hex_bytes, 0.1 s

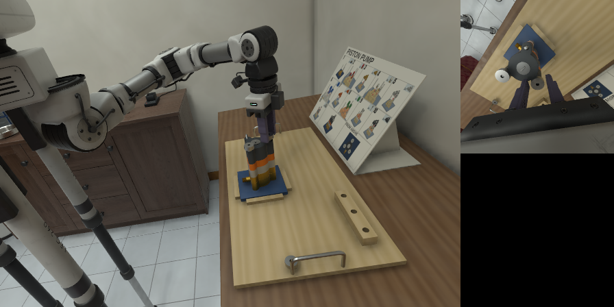R 46 326 607, 0 100 0, 52 0 85, 34. Base. Camera 504, -9 52 85, 99 17 0

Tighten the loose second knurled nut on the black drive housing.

803802804800800800B01800800800
